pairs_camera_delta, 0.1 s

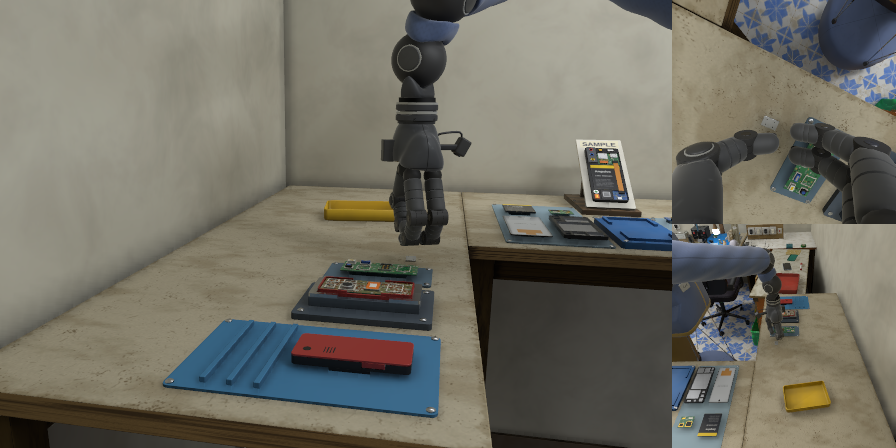R 114 26 841, -1 97 22, 18 22 -96, 11, tips 0 -17 158, 15 16 159, -15 17 159. Camera 251, 1 -97 -23

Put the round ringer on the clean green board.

position x=-12 y=+0 z=-23 rotation rx=+0.3 ry=-9.0 rz=-2.3 grip=+2 thumb thumb_x=+0 thumb_y=-2 thumb_z=+1 index index_x=+0 index_y=+1 index_z=+1 middle middle_x=+0 middle_y=+1 middle_z=+1
